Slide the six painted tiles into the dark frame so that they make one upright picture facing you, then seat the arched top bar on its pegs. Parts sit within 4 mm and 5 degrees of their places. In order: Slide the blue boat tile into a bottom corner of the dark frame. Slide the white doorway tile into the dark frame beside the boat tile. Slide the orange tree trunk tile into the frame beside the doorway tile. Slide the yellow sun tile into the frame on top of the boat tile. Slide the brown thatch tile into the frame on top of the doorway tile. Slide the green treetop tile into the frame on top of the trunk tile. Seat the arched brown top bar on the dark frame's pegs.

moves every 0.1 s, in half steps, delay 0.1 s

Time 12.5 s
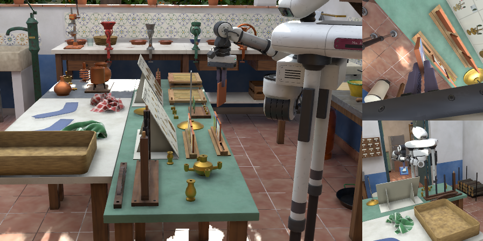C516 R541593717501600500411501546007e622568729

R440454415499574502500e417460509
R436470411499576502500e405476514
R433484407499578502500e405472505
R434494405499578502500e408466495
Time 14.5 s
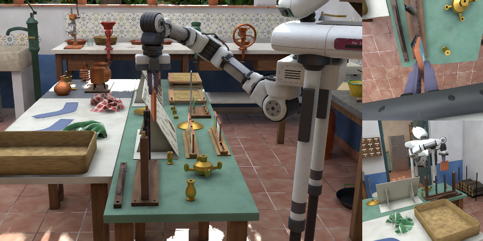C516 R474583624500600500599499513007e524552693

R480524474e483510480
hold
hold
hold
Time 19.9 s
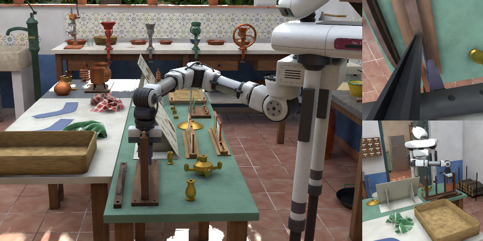C516 R469643618501600499600500504018e513579696

R502444501
R502414501
R502396501
R500386500
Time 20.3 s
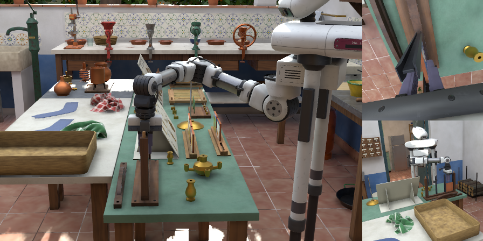C516 R469630618500600499600500504025e515574696

R502386505
R506396528e523460507
R514412557e534472531
R520440584
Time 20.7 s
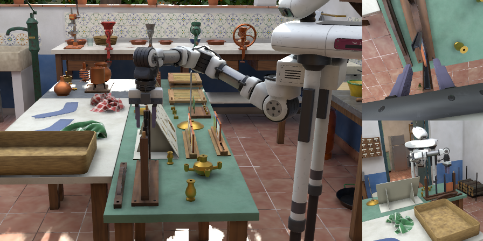C516 R470608621500600499600500504040e518564695

R525464600
R526484610
R527496613
R527502613e565518570
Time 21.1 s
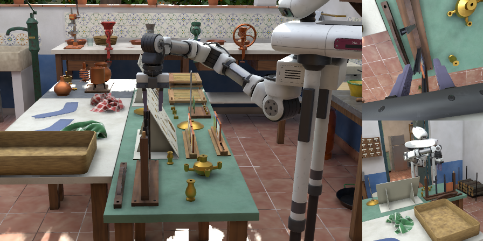C516 R476601642500600498600500505040e530562708

R528502611e568520564
R528502611e569522558
R527502613e572520553
R527502613503502499500e570522547
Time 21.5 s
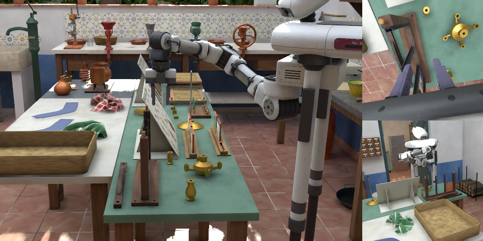C516 R481601664500600498600500505040e544566722

R527502613e571516541
R528502611e582496533
R529500614e583490527
R529500614e574500522
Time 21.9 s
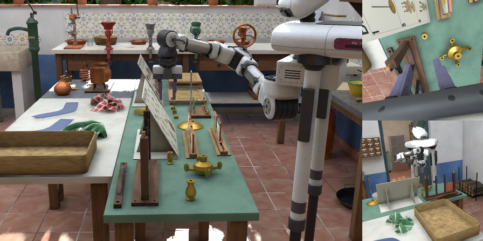C516 R487602687500600499600500504040e559569730

R528502611e566510520
R528504611e566492511
R528502611e563490508
R527500613e553498507
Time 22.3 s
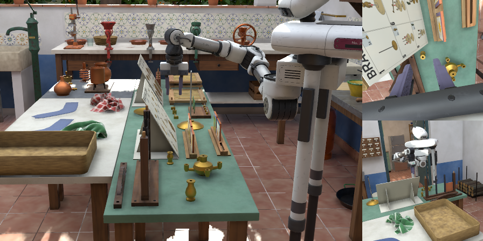C516 R494602713500600499600500504040e577568735

R527502613e541510508
R527502613e535512507
R530502612503500499500
R528502611e529488497
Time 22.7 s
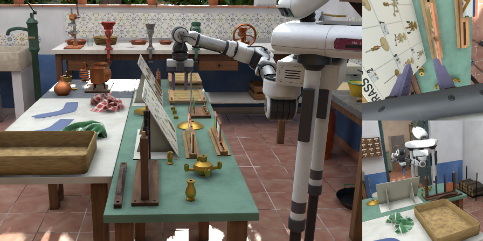C516 R499602733500600499600500504040e584570736

R528504611e522484496
R528508611
R526516610
R527532606
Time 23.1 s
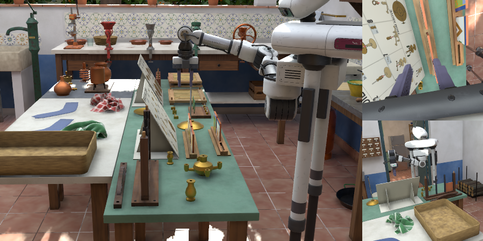C516 R505603756500600499600500504040e588569736

R526548599
R521568585
R514586568
R509600543
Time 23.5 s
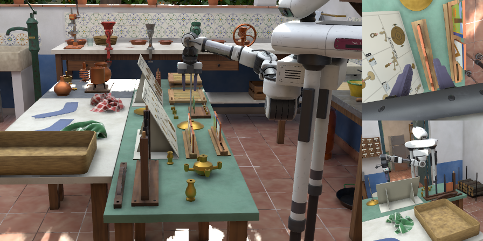C516 R510614775500600499600500504040e589574738

R505602525
R502590510
R499570502
R498540499
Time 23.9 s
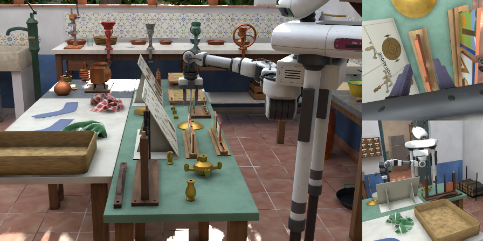C516 R511633780500600500600500504040e590584740

R500514500
hold
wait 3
R498500499
hold
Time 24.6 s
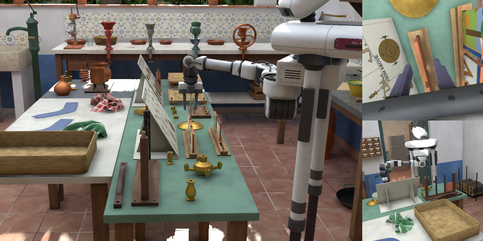C516 R511637780500600500600500504040e591586740

hold
hold
R497514501
R495530502
R495542502
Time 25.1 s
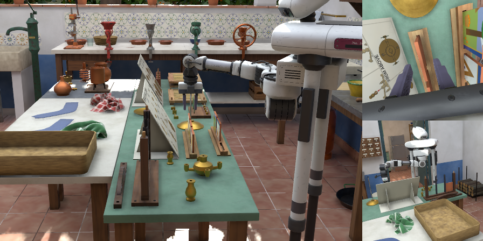C516 R511637780500600500600500504040e590587740

R496544500
R498536499
R500528500500500500460
R502516501
